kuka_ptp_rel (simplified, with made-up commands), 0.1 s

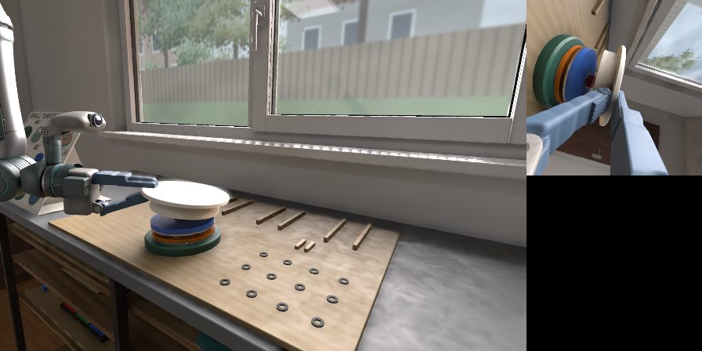R joints -30 40 136 -85 86 -93, 444 -43 122, 43 -90 -7, 3 -6 100, 7. Torso joints 101. Camera 14 -411 251, 94 30 -19, 31 -95 3

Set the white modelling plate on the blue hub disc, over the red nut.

PTP_REL {A1 0.01, A2 0.57, A3 -0.09, A4 -0.05, A5 -0.05, A6 0.49}
GRIP(0.0)
